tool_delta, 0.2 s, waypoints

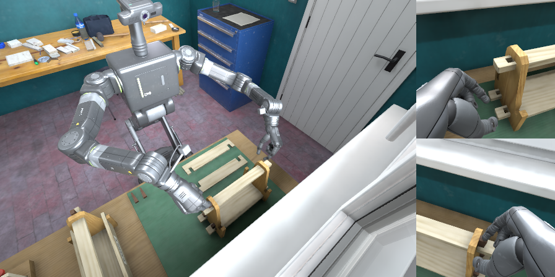R -6 641 291, 38 87 32, 60 3 -80, 17, tips 15 24 124, 15 70 126, 7 43 74, -10 40 66, -22 39 60. L 254 725 535, -46 82 -35, -60 0 80, 14, tips 15 -26 125, 16 -67 125, 7 -43 74, -10 -41 66, -21 -39 60. Base. Camera 880, 1 75 66, 100 -1 0

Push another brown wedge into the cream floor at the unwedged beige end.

R500499500501500500499t500499500i500500500m500500500r500500500l500500500 L499499500500500500501t500500500i500500500m499500500r500500500l500500499 B500500500
